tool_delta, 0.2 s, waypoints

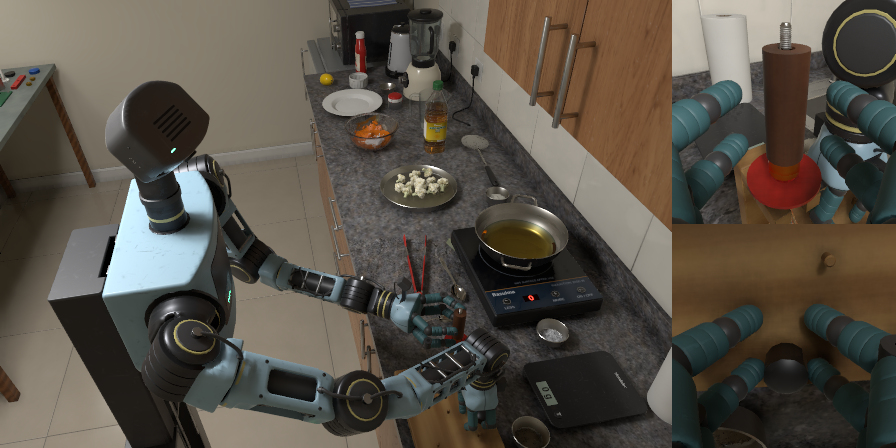R 235 1049 634, 0 100 0, -8 0 100, 22, tips 19 -19 131, 19 19 131, -19 21 131, -19 -20 131. L 196 865 731, 90 0 -43, -43 0 -90, 46, tips 19 31 131, 19 -31 131, -19 -31 132, -19 31 131. Base. Camera 1082, -4 62 78, 100 6 0

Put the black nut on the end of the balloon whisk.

R500500500500500500490t500505499i500491497m500491498r500510497 L500500502500500500501t500500500i500500500m500500500r500500500 B500500500
